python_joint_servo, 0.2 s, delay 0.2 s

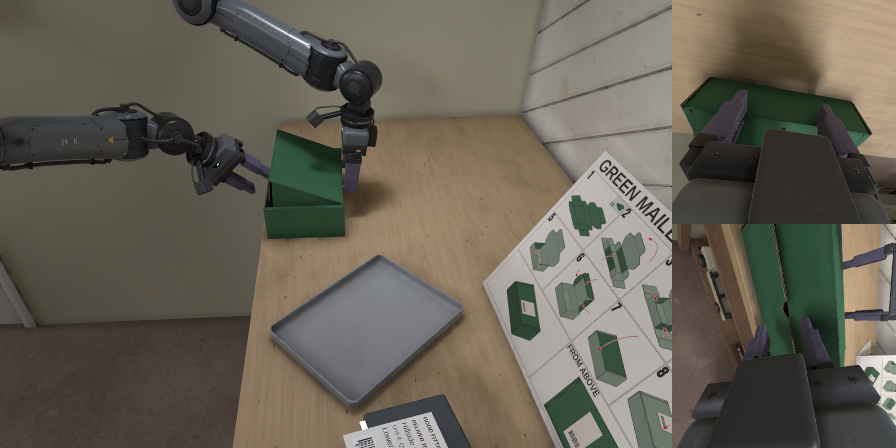R joints -12 21 -60 97 31 -30 -60, 315 -10 907, 66 30 -69, 73 -2 69, 42. L joints 31 -14 -19 39 -2 -79 24, 513 16 894, -12 0 -99, -2 -100 0, 91. Torso joints 661. Base. Camera 461 -926 1455, 2 80 -59, 100 -4 -3
right.servo_j([-0.205, 0.364, -1.044, 1.697, 0.536, -0.522, -1.047])
right.gripper.move(0.042)
left.servo_j([0.535, -0.246, -0.323, 0.686, -0.038, -1.380, 0.417])
left.gripper.move(0.091)
torso.move(0.661)
base.move(0.000, 0.000, 0.000)

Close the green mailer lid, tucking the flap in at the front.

right.servo_j([-0.219, 0.374, -1.047, 1.710, 0.543, -0.521, -1.047])
left.servo_j([0.514, -0.240, -0.324, 0.746, -0.036, -1.419, 0.421])
